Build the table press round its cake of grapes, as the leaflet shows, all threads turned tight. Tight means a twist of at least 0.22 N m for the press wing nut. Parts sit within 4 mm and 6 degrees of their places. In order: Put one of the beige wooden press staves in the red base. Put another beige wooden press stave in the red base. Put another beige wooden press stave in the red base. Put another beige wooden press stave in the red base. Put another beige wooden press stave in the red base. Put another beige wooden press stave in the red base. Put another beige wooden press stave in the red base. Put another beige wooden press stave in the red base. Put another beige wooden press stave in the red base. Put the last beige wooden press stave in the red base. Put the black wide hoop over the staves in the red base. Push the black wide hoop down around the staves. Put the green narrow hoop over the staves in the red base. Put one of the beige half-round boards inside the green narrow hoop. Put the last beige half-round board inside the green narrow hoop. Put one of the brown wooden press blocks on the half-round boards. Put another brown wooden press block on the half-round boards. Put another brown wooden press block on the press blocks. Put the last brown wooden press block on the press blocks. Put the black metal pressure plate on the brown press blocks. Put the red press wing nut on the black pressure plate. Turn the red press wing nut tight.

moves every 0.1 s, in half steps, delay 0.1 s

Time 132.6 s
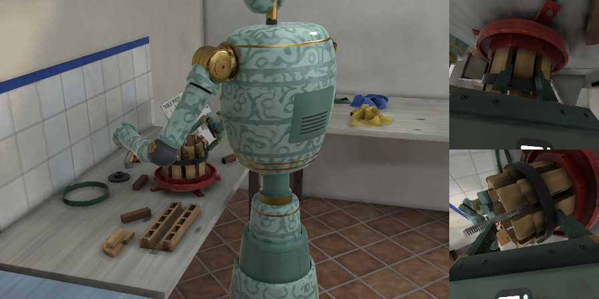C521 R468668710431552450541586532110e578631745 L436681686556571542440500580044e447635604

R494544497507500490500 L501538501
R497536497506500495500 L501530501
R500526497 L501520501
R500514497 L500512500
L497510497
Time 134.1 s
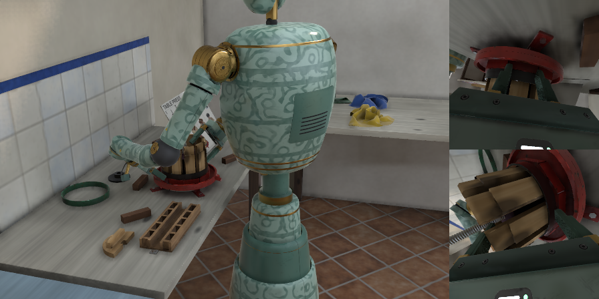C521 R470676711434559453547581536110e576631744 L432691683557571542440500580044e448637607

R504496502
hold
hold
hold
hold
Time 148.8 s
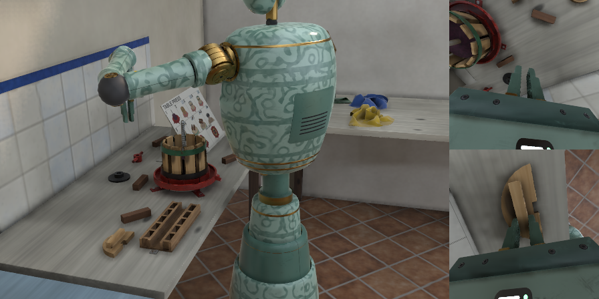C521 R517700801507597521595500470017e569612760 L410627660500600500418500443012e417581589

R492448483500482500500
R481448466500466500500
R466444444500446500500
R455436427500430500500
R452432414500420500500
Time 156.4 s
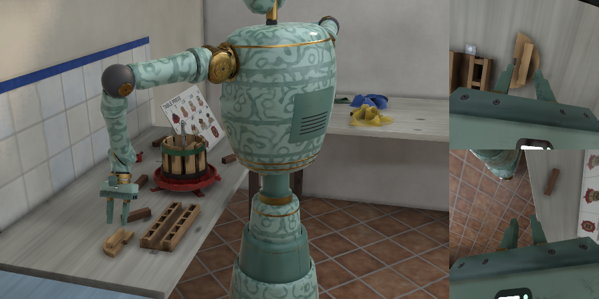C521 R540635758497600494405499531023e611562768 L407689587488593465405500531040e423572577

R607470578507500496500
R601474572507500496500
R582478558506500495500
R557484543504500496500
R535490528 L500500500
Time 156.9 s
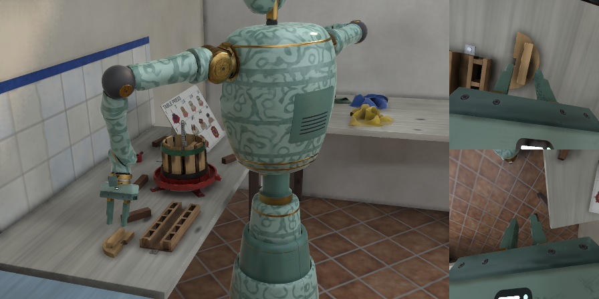C521 R566628776498600499405499531023e634566755 L407689587488593465405500531040e423573577

R521494516
hold
hold
R500500500501500499500
hold
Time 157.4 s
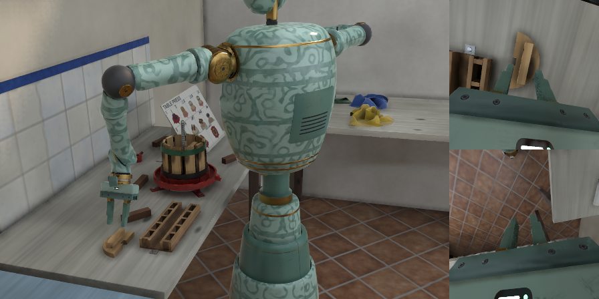C521 R571627780499600500405499530023e637568752 L407689587488593465405500531040e423573577

hold
L500522500
L499546501
L499554501
L499544501
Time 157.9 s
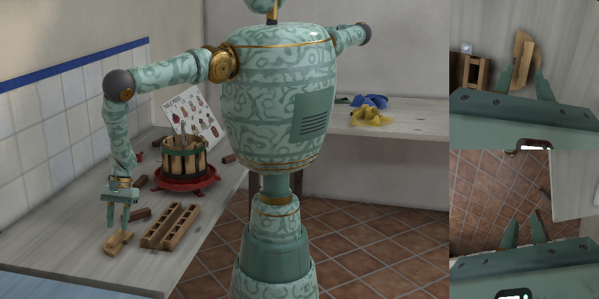C521 R571627780500600500405500530023e637568752 L407694587488593464405500531040e423577578

L499524501
hold
hold
L500498500500500500460
hold
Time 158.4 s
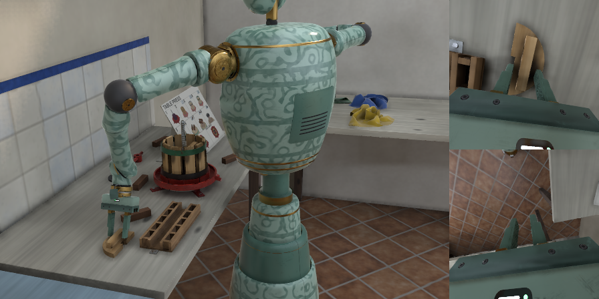C521 R571627780500600500405500530023e637568752 L407700587488593464405500531040e423583579

hold
hold
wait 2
L500478500
L503458506
L508448523
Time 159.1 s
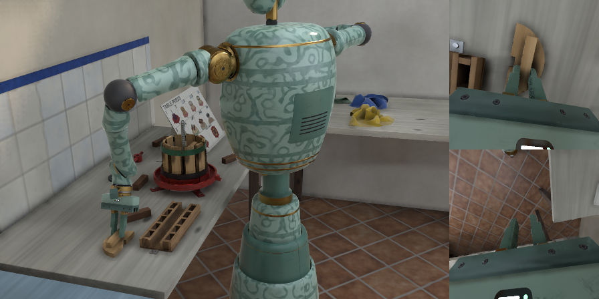C521 R571627780500600500405500530023e637568752 L407699587488593464405500531017e423582578

R501500501 L517448547
L526442574
L533436596
L537432609
L538430613
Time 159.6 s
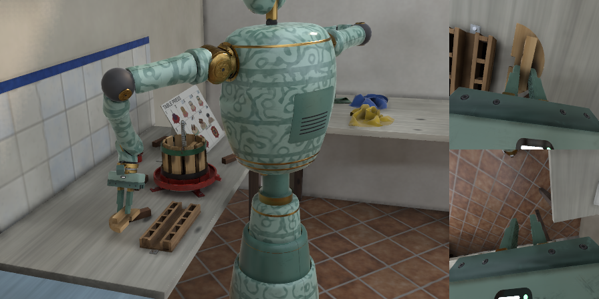C521 R571627780500600500405500530023e637568753 L412684602488593465405500531017e423575578

L538428613
L538430613
L538428616e483562552
L538430616e478564570
L538428616
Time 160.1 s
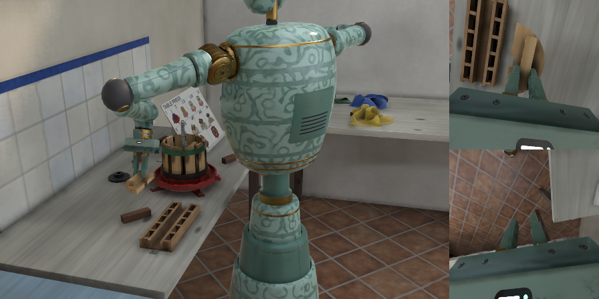C521 R571627780500600500405500530023e637567753 L422665632488593465405500530017e420585585

L536430614
L536428617
L539428617e468480641
L539428617e472440648
L536428614499500501500e482418641
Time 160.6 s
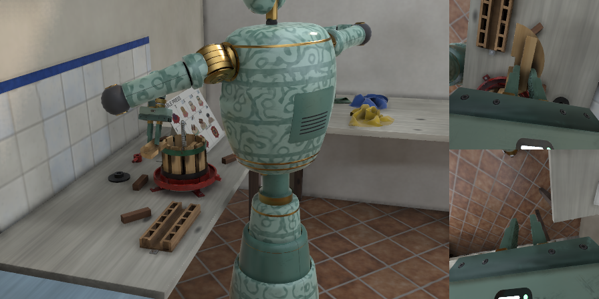C521 R571627780500600500405500530023e637568753 L432646662489593465405500531017e413593614

L536428611e499414633
L538428613e515416626
L536438611
L534456606
L529494586
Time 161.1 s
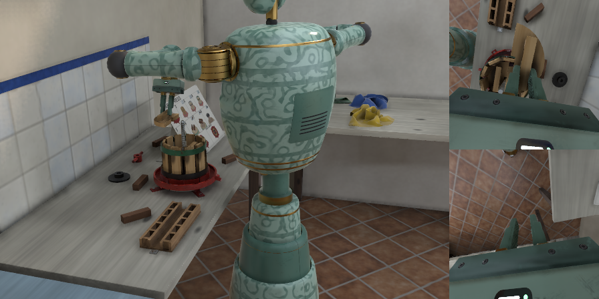C521 R571627780500600500405500530023e637567753 L441628692488593464405500531017e413572648

L522532564
L514572541
L508598523e518588516
L503594506
L500576500
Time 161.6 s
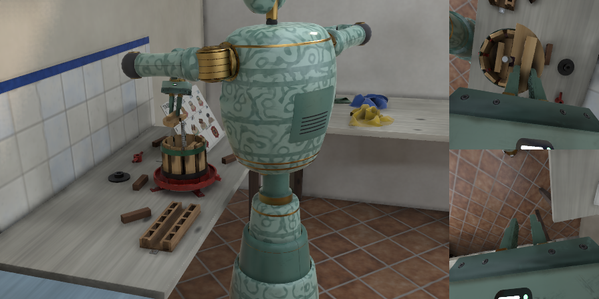C521 R571627780500600500405500530023e637567753 L447638708488593464405500531017e421580663

L499548499
L500526497
L501510499
hold
hold
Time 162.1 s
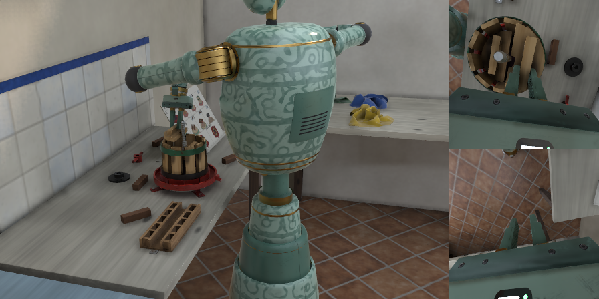C521 R571627780500600500405500530023e637568752 L447650708488593464405500531017e423590662

hold
L506508492
L512520486500498500500
L509532489
L503542497
L500554500e516546493
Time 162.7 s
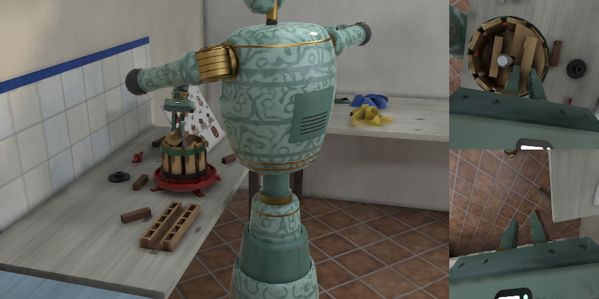C521 R571627780500600500405500530023e637568753 L448655706489593464405500530017e423593661

L500558500
L501546499
L501528499
L500512500
hold
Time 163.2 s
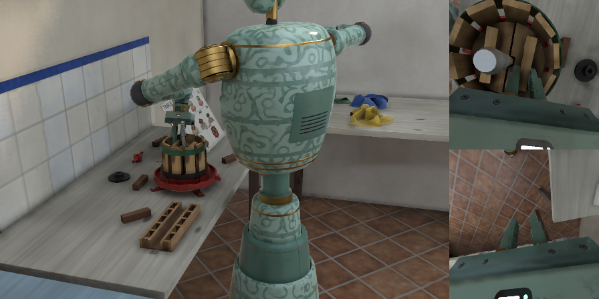C521 R571627780500600500405500530023e637567753 L448667706489593464405500530017e426602660

hold
hold
L501500499500500500510
L501500499500500500506
hold
hold
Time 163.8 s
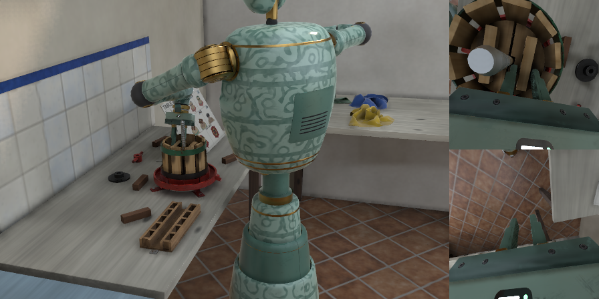C521 R571627780500600500405500530023e637567753 L448667706489593464405500530027e427602660

hold
hold
hold
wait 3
L499478499
L499450499
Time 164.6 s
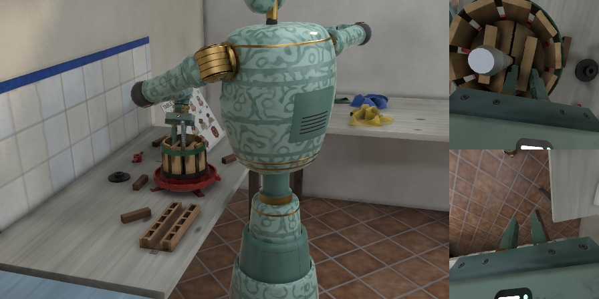C521 R571627780500600500405500530023e637567753 L448667706489593464405500530023e427602660

L500416500
L500392500
L497376497e476410504
L493374496501498499525e477410497
L482402492507498496500
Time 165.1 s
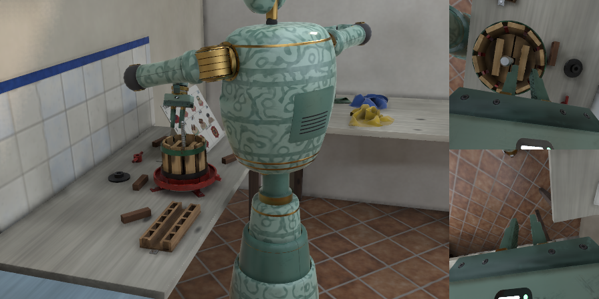C521 R571627780500600500405500530023e637567753 L448645706489593465405500530023e421586661

L465438486514498495500
L448492480524498491500
L433540475531498490500
L423576471536498488500
L417594471539498488500
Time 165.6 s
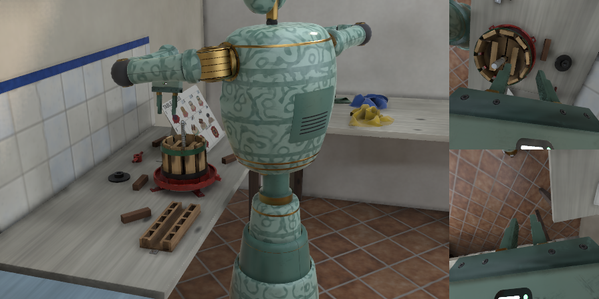C521 R571627780500600500405500530023e637568752 L438635702495598481404500529048e413583645

L417602471540498490500
L417606471540498490500
L423610474543498490500
L433614478543498490500
L448616486543498490500
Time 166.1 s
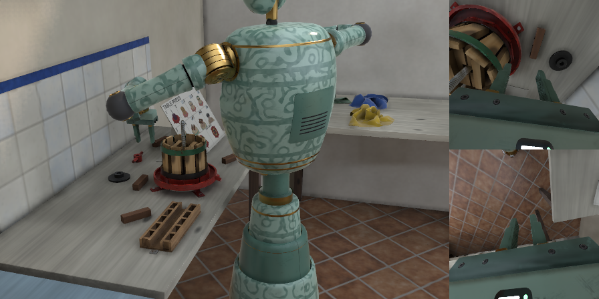C521 R571627780500600500405500530023e637568752 L416662695506599516404501527048e416602614

L463614493541496491500
L479598498533496494500
L489572500524498496500
L497546503516498496500
L501526501509498497500
